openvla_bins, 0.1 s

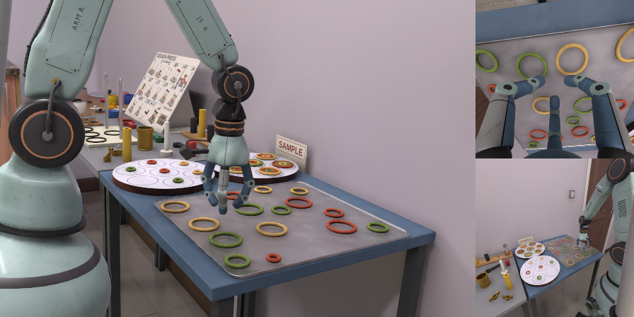R -27 93 993, -6 96 28, 11 -27 96, 36, tips 0 -26 147, 23 13 147, -23 13 147. Base. Camera 419, 5 -96 -26

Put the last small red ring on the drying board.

140 133 114 128 136 130 66 128 128 128 128 128 128 128 128 128 128 128 128
